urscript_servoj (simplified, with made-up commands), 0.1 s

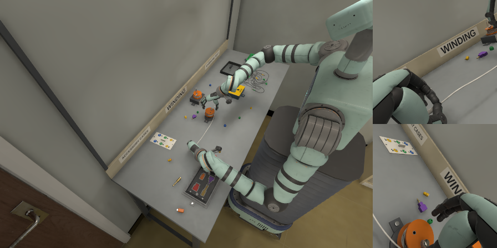R joints 66 31 -75 95 55 -76 89, 495 4 84, -1 1 -100, 94 34 0, 60, tips 13 3 105, 18 76 106, 3 75 105. L joints -1 22 3 105 65 -54 6, 455 258 36, 25 -40 -88, -94 10 -32, 0, tips 15 -32 90, 16 -44 91, 6 -37 57. Torso joints 298. Base. Camera 163 737 906, 36 -52 -77, -85 -53 -3
right: servoj([1.1573, 0.5350, -1.3165, 1.6607, 0.9579, -1.3236, 1.5513])
right: rq_move(65)
right: set_thumb([0.013, 0.003, 0.105])
right: set_index([0.018, 0.076, 0.106])
right: set_middle([0.003, 0.075, 0.105])
left: servoj([-0.0207, 0.3813, 0.0465, 1.8344, 1.1367, -0.9457, 0.0976])
left: rq_move(255)
left: set_thumb([0.015, -0.032, 0.090])
left: set_index([0.016, -0.044, 0.091])
left: set_middle([0.006, -0.037, 0.057])
set_torso([0.298])
set_base([0.000, 0.000, 0.0000])

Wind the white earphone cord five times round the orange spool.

right: servoj([1.1283, 0.3975, -1.2596, 1.5968, 1.0112, -1.7617, 2.0691])
right: set_index([0.018, 0.075, 0.106])
left: set_thumb([0.015, -0.033, 0.089])
left: set_index([0.017, -0.041, 0.089])
left: set_middle([0.005, -0.037, 0.056])
